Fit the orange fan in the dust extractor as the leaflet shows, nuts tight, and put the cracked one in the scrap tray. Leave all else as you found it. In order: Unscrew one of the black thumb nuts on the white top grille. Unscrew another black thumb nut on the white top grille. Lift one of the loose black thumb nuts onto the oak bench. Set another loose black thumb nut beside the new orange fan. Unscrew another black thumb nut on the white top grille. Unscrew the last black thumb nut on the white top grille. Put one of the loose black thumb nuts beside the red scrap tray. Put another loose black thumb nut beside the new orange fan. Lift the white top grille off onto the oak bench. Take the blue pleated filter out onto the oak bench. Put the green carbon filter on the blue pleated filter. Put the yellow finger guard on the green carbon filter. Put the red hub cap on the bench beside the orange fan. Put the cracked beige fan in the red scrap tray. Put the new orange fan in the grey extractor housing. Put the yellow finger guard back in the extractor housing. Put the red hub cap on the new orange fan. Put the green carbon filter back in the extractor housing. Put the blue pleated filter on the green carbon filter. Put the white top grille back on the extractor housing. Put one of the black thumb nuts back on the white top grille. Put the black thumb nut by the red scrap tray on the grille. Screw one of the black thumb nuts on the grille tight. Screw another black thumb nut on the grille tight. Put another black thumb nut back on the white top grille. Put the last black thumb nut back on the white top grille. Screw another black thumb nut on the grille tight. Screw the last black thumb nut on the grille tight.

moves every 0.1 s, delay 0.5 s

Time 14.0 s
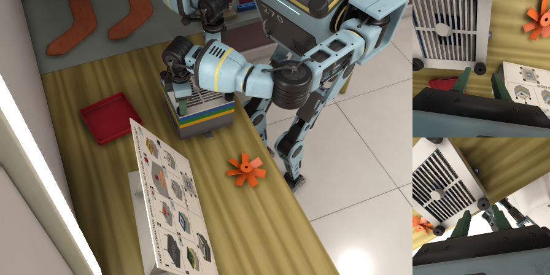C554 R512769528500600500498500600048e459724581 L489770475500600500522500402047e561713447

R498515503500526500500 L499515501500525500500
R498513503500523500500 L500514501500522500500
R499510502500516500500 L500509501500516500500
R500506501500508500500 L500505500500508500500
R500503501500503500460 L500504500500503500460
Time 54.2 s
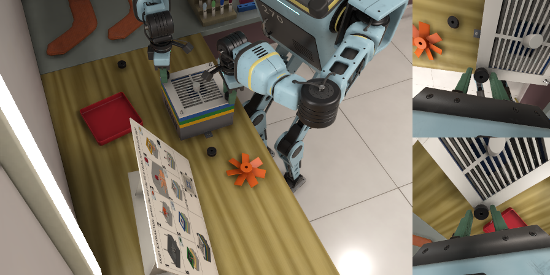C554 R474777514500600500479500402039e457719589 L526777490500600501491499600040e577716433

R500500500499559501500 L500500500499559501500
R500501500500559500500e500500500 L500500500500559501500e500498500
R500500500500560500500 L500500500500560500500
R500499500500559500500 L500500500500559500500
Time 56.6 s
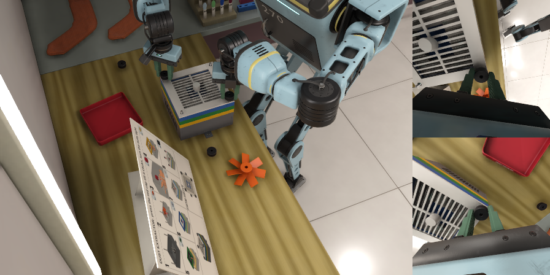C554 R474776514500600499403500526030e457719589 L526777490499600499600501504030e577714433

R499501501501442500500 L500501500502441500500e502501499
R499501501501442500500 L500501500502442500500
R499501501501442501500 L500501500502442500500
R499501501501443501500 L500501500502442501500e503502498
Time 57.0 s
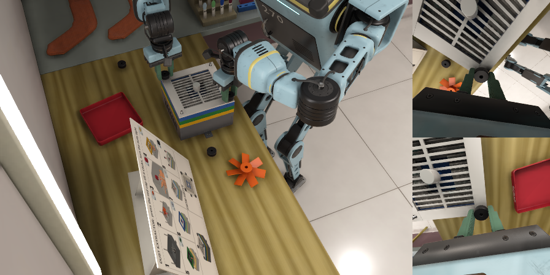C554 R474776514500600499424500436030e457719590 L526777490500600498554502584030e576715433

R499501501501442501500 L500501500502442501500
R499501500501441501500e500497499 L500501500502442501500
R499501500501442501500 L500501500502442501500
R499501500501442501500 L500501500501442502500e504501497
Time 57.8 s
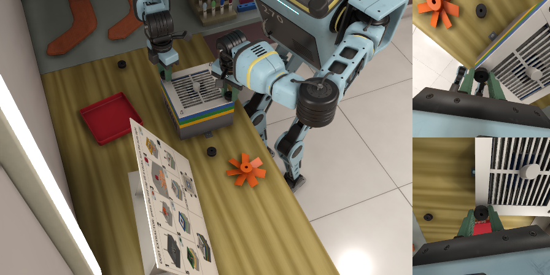C554 R474776515501600500567499426030e457718590 L527777490501600499414502551030e576715434

L500501499500498502500
hold
R499501500500501501510 L500501499500501502510
R499501500500508501500 L500501499500508502500
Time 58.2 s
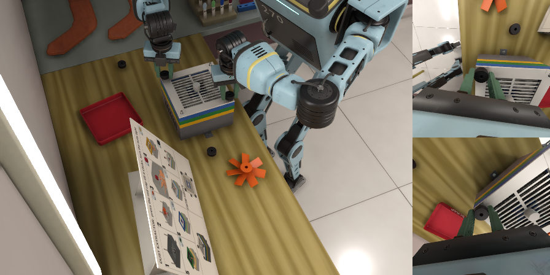C554 R474776515501600500600499501030e457717590 L526777491501600500405501470030e576716433

R500501500500518501500 L500501499500517502500
R501500499500534501500 L500500500500534501500e501497500
R500500499500549500500 L500500501500550501500
R500500500500558500500 L499500501500558501500
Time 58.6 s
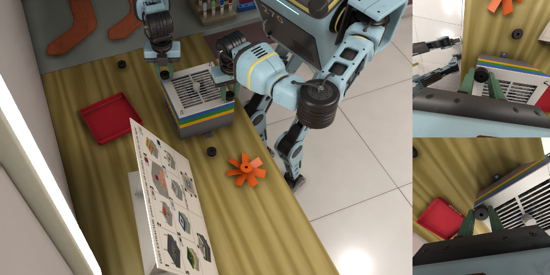C554 R474776515501600500600499503032e457717589 L526777491501600500405501468030e576716433

R500501501500560500500e500500500 L500501500500559500500e499498500
R500499500500559501500 L500499500500559500500
R500499500500559501500 L500500500500560501500
R500500500499560500500e500500500 L500500500500560501500e500498500
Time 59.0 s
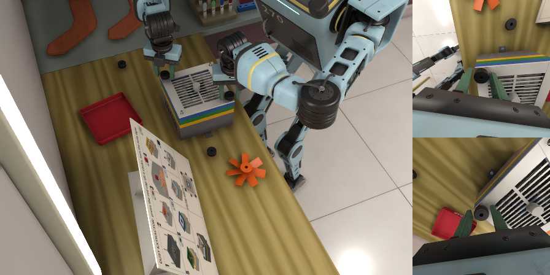C554 R474776514500600500594500467040e457718589 L527777490500600500400500504040e577716433

R500501500499559500500 L500500500500559500500
R500500500500560500500 L500500500499560500500
R500500500500560500500e500500499 L500500500499560501500e500498500
R500500500500559500500 L500500500500559501500
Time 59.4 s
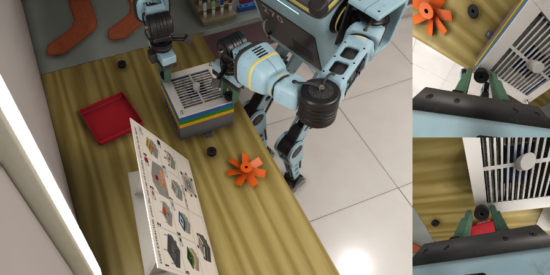C554 R474776515500600500535500406040e457718589 L526777490500600500439500579040e577715433

R500500500500559500500 L500500500500559500500
R500501500500560500500e500501499 L500500500500560500500e499498501
R500500500500560501500 L500500500500560500500
R500499500500559501500 L500500500499559501500
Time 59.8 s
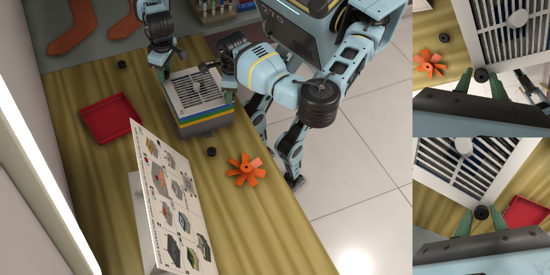C554 R474777515500600500450500413040e457719590 L526777490500600500522500598040e577715433

R500500500500559500500e500500500 L500500500500559501500e500499500
R500500499499559500500 L500500500500559501500
R500500500499560500500 L500500500500560501500
R500500500500560500500e500501501 L500500500499560500500e499499501
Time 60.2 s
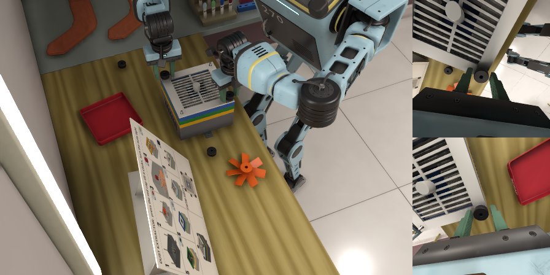C554 R474777515500600500400500493040e457719589 L526777490500600500593500536040e577714433

R500500500500559500500 L500500500499559500500
R500500500500559500500 L500500500500559501500e500497501
R500501500500557500500 L500501500500556501500
R500500500500537500500 L500500499500536500500
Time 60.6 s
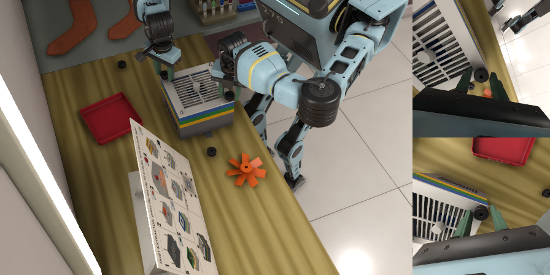C554 R474777515500600500431500573040e457720589 L527777490500600501587501451040e577715433

R500501500500509500460 L500501500500510500460
R500499500500478500500e499496501 L500499500500479500500
R500499500500455500500 L500499500500456500500
R500499500500444500500 L500499500500444499500e500498500
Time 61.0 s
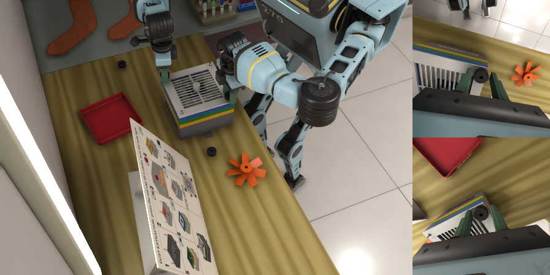C554 R473776515500600500500500600040e457720589 L526777490500600500530500405040e577714433

R500500500500443500500 L500499500500442499500
R500500501500443500500 L500500500500442499500
R500500501500442500500e499498500 L500500500501442499500e500500500
R500500501500442500500 L500500500501442499500
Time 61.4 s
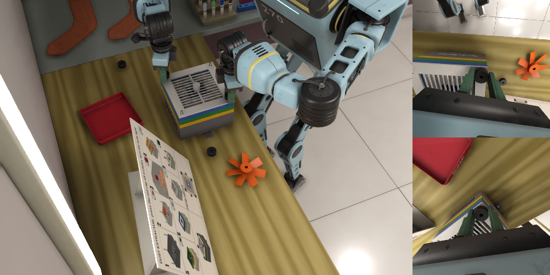C554 R473777514500600500488500599030e457720589 L526778490500600500540500408030e577715433

R500500501501442499500 L500500500501442499500
R500500501501442500500e500498500 L500500500501442499500
R500500501501442500500 L500500500501442499500
R500500501501442500500 L500500500502442500500e502499499
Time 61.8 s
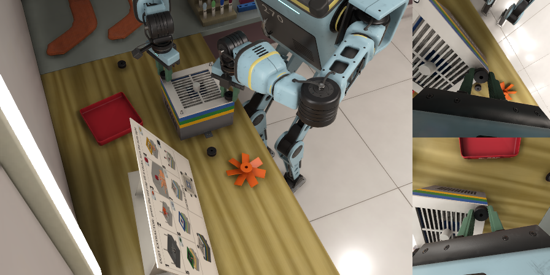C554 R474777514500600500418500557029e457719589 L526777490499600499595500470030e577714433

R499500501501442500500 L500500500502442500500
R499500501501442500500e500497499 L500500500502442500500
R499500501501442500500 L500500500502442500500
R499500501501442500500 L500500500502441500500e502501499
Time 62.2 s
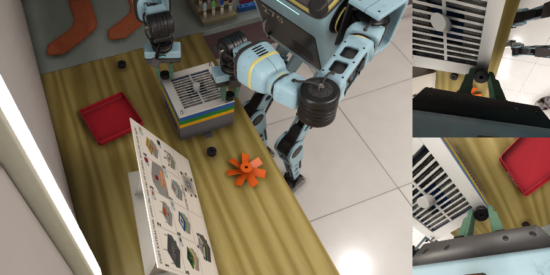C554 R474777514500600499403500475029e457719589 L526777490500600499585501552030e576715433

R499500501501442500500 L500500500502442500500
R499500501501442501500 L500500500502442500500
R499500501501442501500e500497498 L500500500502442501500e503502498
R499500500501442501500 L500500500502441501500
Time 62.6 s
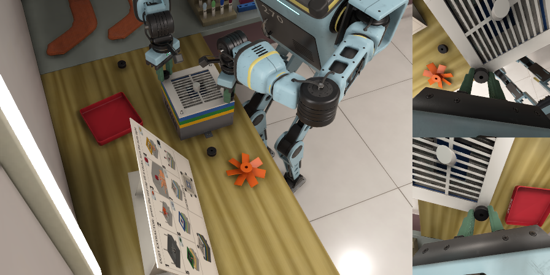C554 R474777514500600499456499410029e457718590 L526777490500600499516501599030e576715433

R499500500501442501500 L500500500501441501500
R499500500501442501500e500498498 L500500500501442501500e503501499
R499500500501442501500 L500500500501442501500
R499500500501443501500 L500500500501444501500
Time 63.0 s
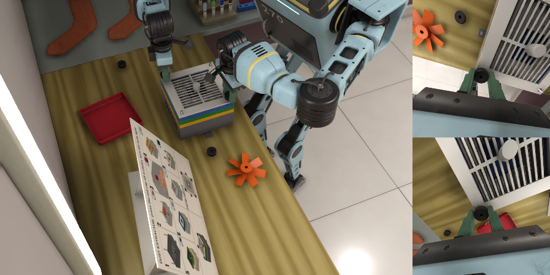C554 R474777514501600499528499404029e457719590 L526777490501600499445501583030e576715433

R499500500500461501500 L500500500501461501500
R499500500500484501500
hold
hold
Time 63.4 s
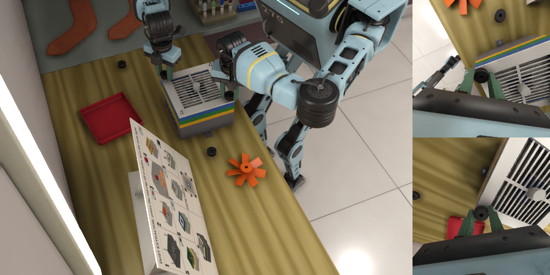C554 R474777515501600500595499468029e457718590 L526777490501600499400501502030e576716433

R499500500500509501510e500496499 L500500500500508501510e502497498
R499500500500519501500 L500500500500519501500
R500500500500536501500 L500500500501536502500
R501500500500551501500 L500500500501551501500e502498499
